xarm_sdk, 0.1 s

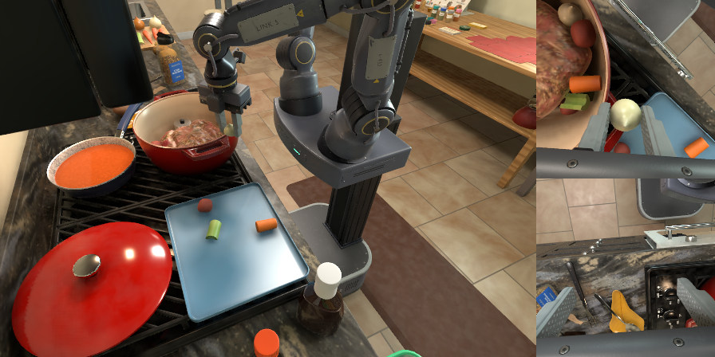R 266 -345 302, 0 0 -100, 0 100 0, 110. L 410 127 156, -7 -5 -100, -62 79 0, 32. Base. Camera 575 742 575, -29 -67 -68, -92 40 0
right.set_servo_cartesian([266.2, -345.5, 301.8, -179.9, -0.1, 180.0])
right.set_gripper_position(850)
left.set_servo_cartesian([410.4, 126.6, 156.3, 179.8, -5.3, -141.7])
left.set_gripper_position(251)
base.move(0.0, 0.0, 0.0)

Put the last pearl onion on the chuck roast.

right.set_servo_cartesian([266.3, -345.5, 301.7, -179.8, -0.1, 180.0])
left.set_servo_cartesian([412.6, 69.8, 159.5, 180.5, -6.5, -140.1])
left.set_gripper_position(221)
base.move(0.1, 0.1, 0.0)
